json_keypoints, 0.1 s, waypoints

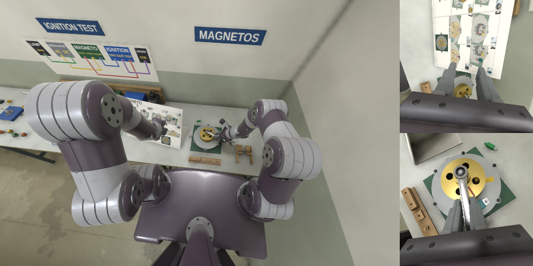R 440 -55 913, 26 54 -80, 91 -42 2, 17. L 354 249 1096, 57 12 -81, 81 -25 53, 40. Base. Camera 8 7 1687, 49 6 -87, 11 -99 0
{"right": {"points": [409.1, -119.4, 1009.4, 423.5, -47.4, 912.8, 456.9, -62.6, 913.3]}, "left": {"points": [285.4, 234.8, 1193.6, 378.2, 241.6, 1112.1, 329.6, 256.5, 1080.1]}, "base": [0.0, 0.0, 0.000]}

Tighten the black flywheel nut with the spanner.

{"right": {"points": [390.1, -109.1, 1009.1, 422.0, -43.9, 913.0, 438.7, -55.0, 913.1]}, "left": {"points": [285.7, 235.7, 1193.1, 378.6, 242.5, 1111.7, 329.9, 257.4, 1079.7]}, "base": [0.4, -0.1, 0.000]}
